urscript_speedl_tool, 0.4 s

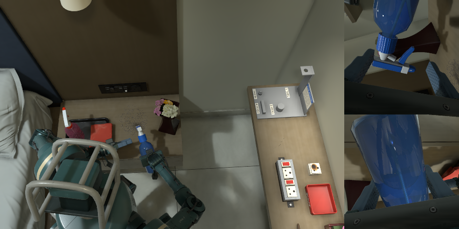R -175 1658 575, -27 85 45, -92 -9 -39, 70. L -274 1627 644, 93 4 36, -20 88 42, 90. Base. Camera 2110, -3 90 44, 100 3 0

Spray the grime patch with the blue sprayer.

speedl(in_tool([0.013, 0.002, -0.219, 0.31, -0.28, 0.18]), a=5) # right
rq_move(108) # right
speedl(in_tool([-0.031, 0.058, 0.029, -0.69, 0.39, -0.77]), a=5) # left
rq_move(46) # left
set_base([0.000, 0.000, 0.000])
